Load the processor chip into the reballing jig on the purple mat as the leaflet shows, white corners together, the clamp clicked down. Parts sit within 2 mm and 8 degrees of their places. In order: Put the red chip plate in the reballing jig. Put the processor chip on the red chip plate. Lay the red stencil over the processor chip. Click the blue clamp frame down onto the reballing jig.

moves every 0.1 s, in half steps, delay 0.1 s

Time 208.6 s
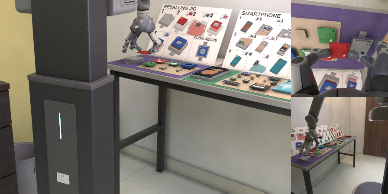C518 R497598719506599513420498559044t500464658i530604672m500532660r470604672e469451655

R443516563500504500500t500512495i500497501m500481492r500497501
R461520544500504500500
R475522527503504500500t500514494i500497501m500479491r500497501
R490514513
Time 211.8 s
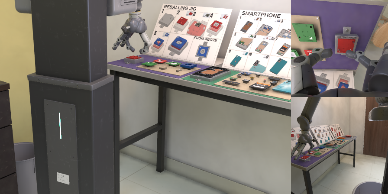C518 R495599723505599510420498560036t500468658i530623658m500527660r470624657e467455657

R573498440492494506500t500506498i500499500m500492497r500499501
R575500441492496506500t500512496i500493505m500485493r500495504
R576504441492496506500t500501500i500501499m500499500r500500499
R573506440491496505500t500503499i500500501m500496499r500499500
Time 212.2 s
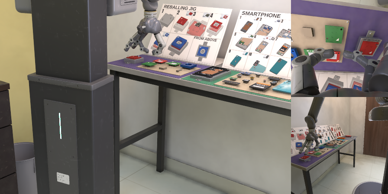C518 R511600710500600505418498557017t500476656i530620660m500516656r470621660e483452653

R573506440491494505500t500499502i500504497m500507504r500504497
R574508442492494506500e557506486
R574512442492496506500t500499501i500501499
R571514442491496505500i500504496
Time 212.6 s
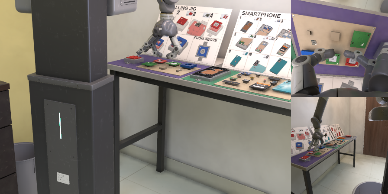C518 R527602697496600498416498554024t500475658i530621660m500523660r470625657e496453650

R566516445491496505500
R558518454491496505500
R542518467492496503500
R527518479495496504500i500503498
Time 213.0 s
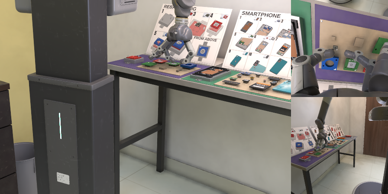C518 R540605686493599492414498551025t500475658i530622659m500523660r470624657e506458647

R513510490
hold
R500500500499500498500
hold
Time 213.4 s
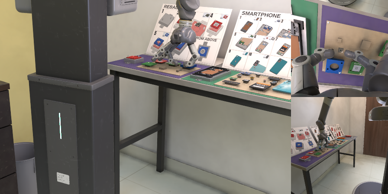C518 R541607685492599491414498550025t500474658i530624657m500523660r470624657e507459647

R500502500
R500510500
R500518500
R500520500
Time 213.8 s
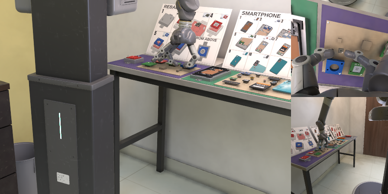C518 R541609685492599490414498550025t500474658i530625657m500523660r470624657e507461648

R500520500
R499514498
R500508500
hold
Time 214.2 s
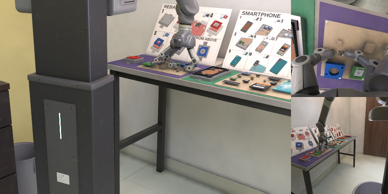C518 R541612685492599490414498550025t500475658i530625657m500523660r470624657e508463648

hold
Rt500504500m500496500
Rt500507500m500493500
Rt500501500i500498502m500497499r500499501
Rt500502499i500493506m500496498r500495504
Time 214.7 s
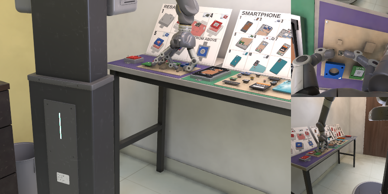C518 R541612685492599491414498550017t500479657i530625657m500519660r470624657e508463648

R500500500t500502499i500493506m500497498r500492507
R500496500i500492506m500497499r500492506
R502490499i500492506m500498500r500492506
R502490499t500502500i500492506m500498500r500492506
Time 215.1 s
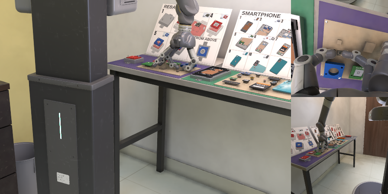C518 R541611685492599491413498550012t500480657i530616664m500516658r470618662e508463648

Ri500492505m500498500r500492506
Rt500502500i500492505m500498500r500492505
R500500500t500502500i500493504m500498500r500493505
Rt500502500i500493504m500498500
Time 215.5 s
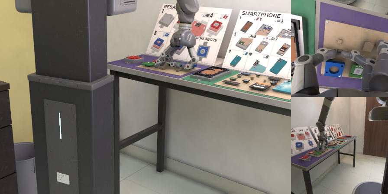C518 R541610685492599491413498550008t500482657i530606671m500514658r470612667e508462648

R502492499t500502500m500498500r500493504
R502470499t500502500m500498500r500496502
R502464499t500502500m500498500r500497502
R498478501t500503499m500498500r500496502
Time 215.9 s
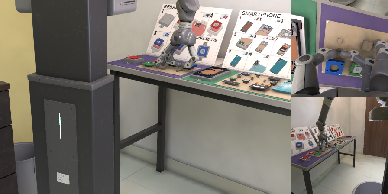C518 R542606685492599491413498550004t500484657i530601673m500511658r470606671e507458646

Rm500498500r500496502
Rt500500501i500516490m500503502r500515489
Rm500503502
Rt500491501i500516489m500510501r500516489
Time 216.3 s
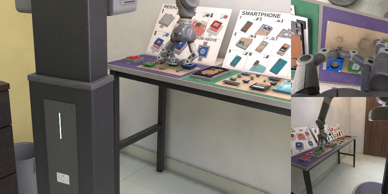C518 R541605685492599490414498550002t500485657i530609669m500511659r470612667e507458646

Rt500489501i500512490m500511501r500509493
R500500500
Rt500495500r500502498
Rm500502500
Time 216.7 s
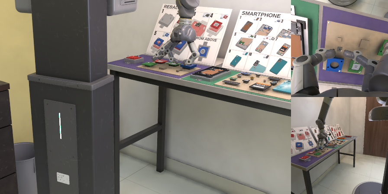C518 R541605685492599490414498550023t500476658i530623658m500522660r470625657e507458646

hold
Rr500503497
hold
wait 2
R500516500500502500500t500501500m500498499r500502498
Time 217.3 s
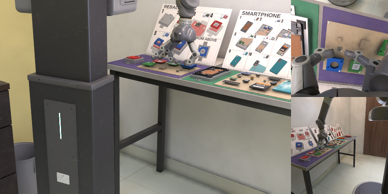C518 R541605685492599490414498550025t500474658i530624657m500523660r470622659e507458646

R499534498t500503499i500497503m500495498r500499500
R499534498500502500500t500501500i500500501m500499500r500502498
R500524500t500503499i500496503m500497499r500502498
R500514500t500502501i500501499m500500501r500506495
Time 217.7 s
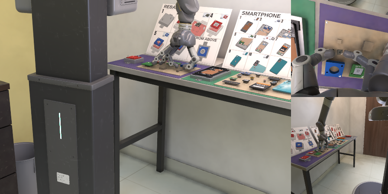C518 R541611685492599490414498551021t500476657i530623659m500520659r470619662e508463648

R500508500t500501500i500501500m500498500r500504496
Rt500502499i500495504m500496499r500499500
R500502500500500500500t500500501i500501499m500501501r500506495
Rt500500501i500503497m500502501r500504496
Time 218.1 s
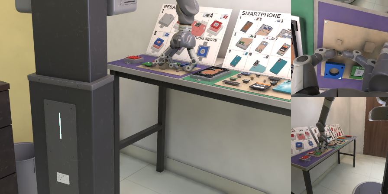C518 R541612685492599491414497551016t500478657i530618663m500518659r470620661e509463647

Rt500503501i500507494m500497501r500505495
Rt500504501r500503497
Rm500495500
Rt500504500m500497500
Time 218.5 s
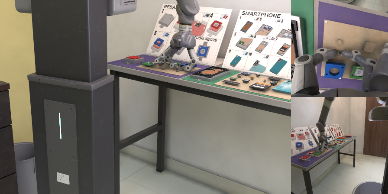C518 R541612685492599491414498552010t500481658i530624658m500515660r470621660e509463648

Rt500500499m500498499r500503497
Rt500501499i500497503m500495498r500499500
Ri500493506r500496504
R500496500t500502499i500491508r500494505
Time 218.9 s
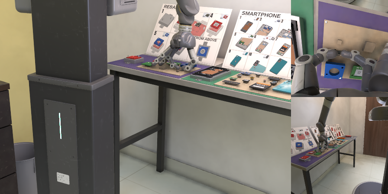C518 R541612685492599491414497552009t500481657i530622660m500514660r470620661e509463648

R500488500t500503499i500492506r500493505
R500470500i500493505r500493505
R500456500r500494504
R499468498t500502499i500503498m500498499r500495503
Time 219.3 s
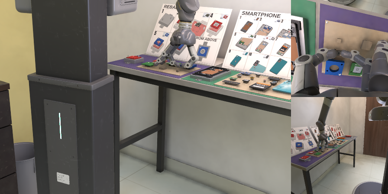C518 R541606685492599491414498551009t500482658i530608670m500514660r470612667e508458646

Ri500507495
hold
Ri500505496
R498496501r500501499
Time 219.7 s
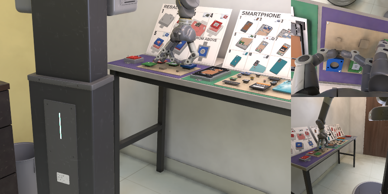C518 R541605685492599491414498552009t500482658i530612667m500514660r470609669e507457646

R489484509
R475474520500502500500
R456472535500504500500
R440478547499504498500e448490521
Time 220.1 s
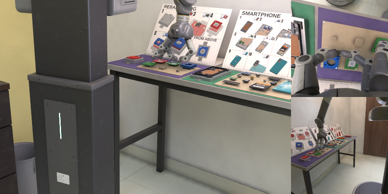C518 R536600689492599491415498553009t500482658i530612668m500514660r470609668e503454647

R429482558499504498500e440496524
R421488562500504500500e443504524
R421492562500504500500
R421494562500504500500t500503499m500497498r500499501
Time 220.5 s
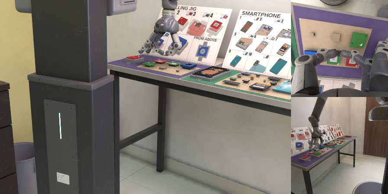C518 R519597702492599491417499556009t500482658i530612668m500514660r470610668e490455653

R420498563500504500500i500503498m500496498r500498502
R420500563500504500500i500502499r500496503
R421504562500504500500i500501499m500495498r500494503
R423506561500504500500i500499501r500496502
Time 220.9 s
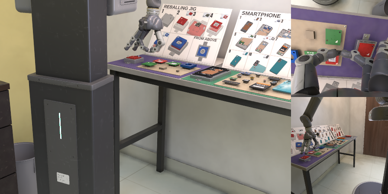C518 R501597717492599491419499558008t500482658i530613667m500514660r470606671e479460657

R428512557500504500500t500503498i500498502r500496502
R437516549502504499500i500496502r500497502
R454524536502504499500i500498501
R472528522
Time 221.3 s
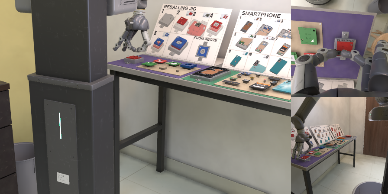C518 R487601727493599490421500561008t500482658i530606671m500514660r470601673e472469661

R489526511
R497520502t500503499i500506496m500496498
R500510500r500501499
R502504499500502500500t500502499i500508494m500497498r500504497
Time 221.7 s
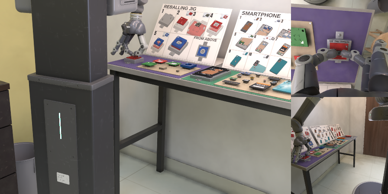C518 R486605729493599491421500561008t500482658i530608670m500514660r470601674e471474662

Ri500507495r500507496
Ri500507495r500507496
hold
R500500500
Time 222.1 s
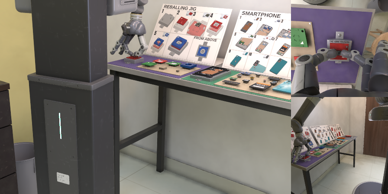C518 R486605729493599491422500562008t500482658i530614666m500514660r470608669e471474662

R500504500
R500506500i500501499r500502499
R500506500
hold
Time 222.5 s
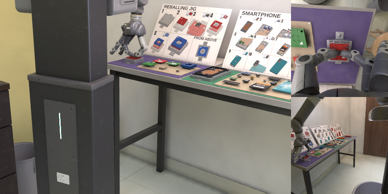C518 R486607729493599491422500562008t500482658i530614666m500514660r470610668e471475662

hold
Rm500498499
Rt500501500i500501499m500499500
Rt500499500m500501500
Rt500498500
Ri500503498
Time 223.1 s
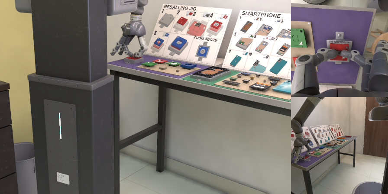C518 R486607729493599491422500562009t500481658i530610669m500514660r470610668e471475662

Rt500499500m500501500
hold
R500498500
R500494500
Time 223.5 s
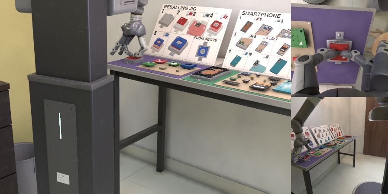C518 R486606729493599491422500562011t500481658i530613667m500515660r470610668e471475662

R500488500t500501500i500504497m500501500r500505497e492492499
R502478499i500507494r500509493
R503472498t500497500m500505500r500510492
R522472496498502501500t500488501i500505496m500513500r500508493
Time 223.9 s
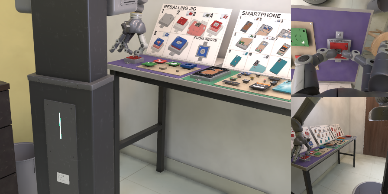C518 R486602729493599491422500562013t500481658i530616664m500517660r470618662e470471661

R544478491497504502500t500481502i500505496m500519502r500506495
R563488486497504505500t500484502i500505496
R576494484497506505500i500505495
R582500484497506505500i500504496
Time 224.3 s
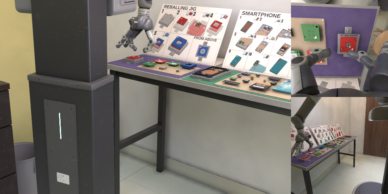C518 R499599726490599489424499565047t500464660i530621660m500535662r470624657e479470660

R582504484495506507500i500504496
R574508485495506507500i500503497
R564510488497506505500
R548512490498506504500
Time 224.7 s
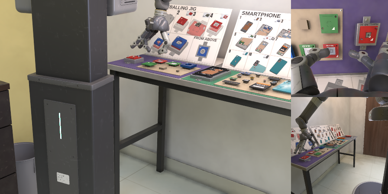C518 R515600723484598486427498568050t500462660i530619662m500535662r470624657e491477658

R532512492498504504500i500503497
R515508496i500503497
Ri500503497
Ri500503497
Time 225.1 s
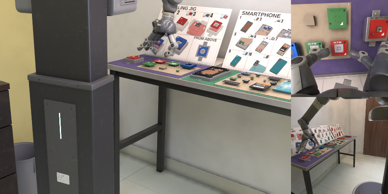C518 R520602722482597486428497569050t500462660i530617664m500535662r470624657e494481658

hold
R501502502i500505496
R504518502i500506495
R504536502i500506495
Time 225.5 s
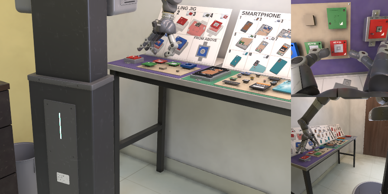C518 R520603722482597486428497569050t500462660i530618663m500535662r470624657e495483658

R502536503i500505496
R501526502t500505498i500506495m500496498
R500514500m500495498
R500506500
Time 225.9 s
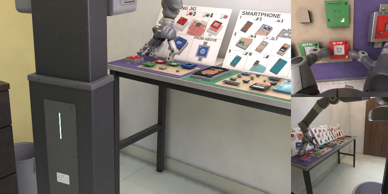C518 R520610722482597486428497569045t500464659i530623658m500533661r470624657e495489658

Rt500499500m500498499
Rt500501500i500500499m500495498r500498502
Rt500503499i500496503m500492497r500493506
Rt500504499i500492506m500491497r500493506
R500496500i500493506r500492506
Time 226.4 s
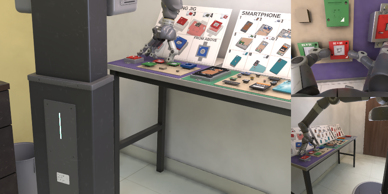C518 R520610722483597486428497569046t500464659i530617663m500533660r470620661e495489658

R500488500i500495503r500492506
R502470499t500505498i500496503r500492506
R500456500i500496503r500492505
R498466501i500494504r500492505
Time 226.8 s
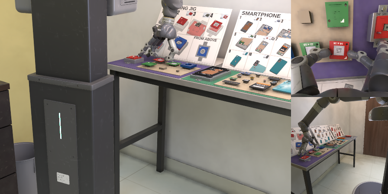C518 R520605722482597486428497569044t500463659i530610669m500531660r470611668e495483658

Ri500498501r500493504
Rr500493504
Ri500499500r500494503
R497496500t500507497m500490497
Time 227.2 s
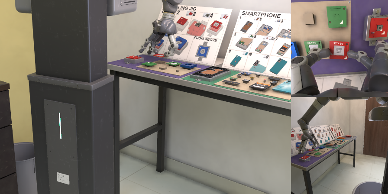C518 R520602722482597486428497569044t500463659i530607671m500531660r470602673e495482658

R486488501499498498500t500512495i500498501m500483493r500499500e481488505
R469478506t500516493i500496502m500477489r500498500
R447476514500496497500i500495502m500476489r500498501
R430484517500494497500i500495502r500497501
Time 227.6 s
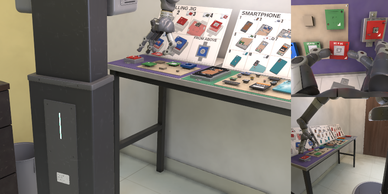C518 R515599723484598485427498568044t500464659i530603673m500531660r470598675e489477659

R416492520499492498500i500495502
R412500521499492498500i500495502r500498501
R416508520500494497500
R427514517502494499500
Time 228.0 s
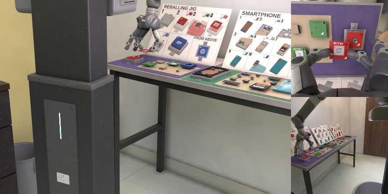C518 R497598728486598484423499564044t500464659i530596675m500531660r470596676e479476661

R450522511500494500500
R472524507500496500500
R487516503
hold
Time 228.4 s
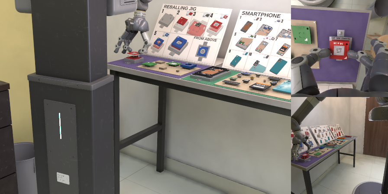C518 R487603730488598484421500561044t500464659i530595676m500531660r470595676e475480662

hold
hold
hold
R500502500
hold
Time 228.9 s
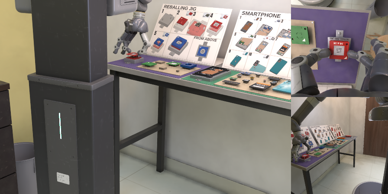C518 R487603730487598484421500561044t500464659i530595676m500531660r470595676e475480662

R502506499
R503508500
R500508500
R500508500
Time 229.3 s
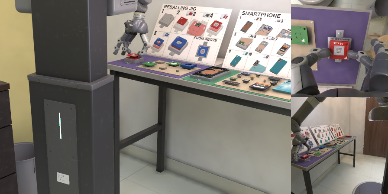C518 R487604730487598484421500561044t500464659i530595676m500531660r470595676e475481662

R500510500
R500508500
hold
hold
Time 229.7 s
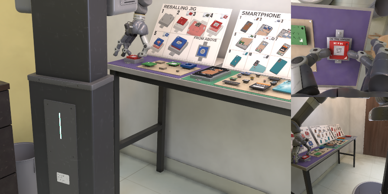C518 R487606730487598484421500561044t500464659i530595676m500531660r470595676e475483662

Rt500513495m500482493
R500498500t500504498m500493498
R500494500t500499501m500501500
R500490500t500498504m500502500
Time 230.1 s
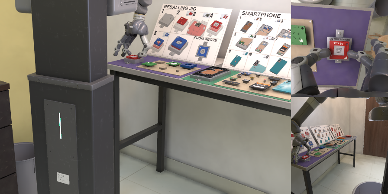C518 R487606730487598484421500561044t500463659i530595676m500531660r470595676e475482662

R500480500t500497505m500504500
R503472498t500499502i500510495m500505504r500510495
R523472487502500499500t500500499i500516491r500517491
R547478473502500496500i500517490r500517490e508458494
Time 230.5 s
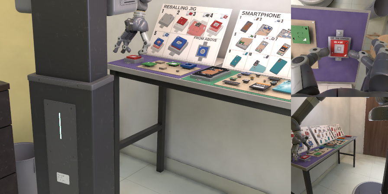C518 R489601729488598485421500561052t500462663i530604671m500536663r470604672e476476661

R570484463505498496500i500515490r500516489
R581490457505498496500i500511492r500513490
R585494456505498496500t500499500i500509494r500510492
R585496456505498496500i500506495
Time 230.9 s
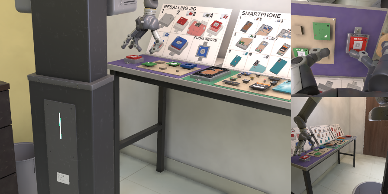C518 R506598720491599489420499560052t500462662i530620660m500537664r470622659e482466658

R584496455505498493500i500504497
R585498453505498493500r500501499
R584500455506498495500
R584502455505500496500e536484482
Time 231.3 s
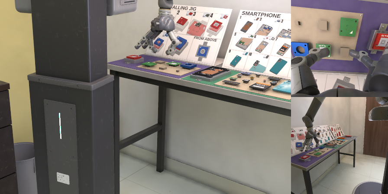C518 R525598710495600493419500559052t500461662i530625657m500537664r470624657e492460654

R584502455505500496500
R582502456506498495500
R579504458506498495500
R568506464506498495500
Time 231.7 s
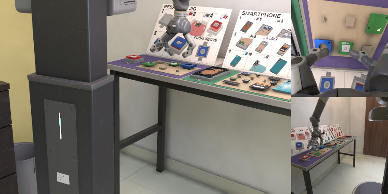C518 R543598701497600497419499558052t500461662i530624657m500537664r470624657e502458649

R550508473503498495500
R534508481502500496500
R518506491
R506502498502500499500
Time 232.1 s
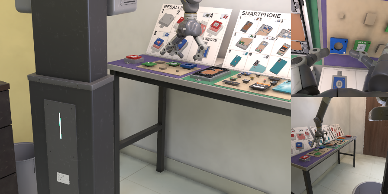C518 R552600696500600499418500558052t500461662i530624657m500537664r470624657e507458647

hold
hold
R499518498
R499538498
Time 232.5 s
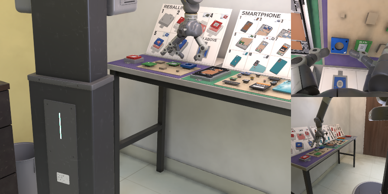C518 R552602696500600500418500558052t500461662i530624657m500537664r470624657e507459647

R499538498
R500524500t500503496m500496496
R499514498t500505496m500495496
R500506500
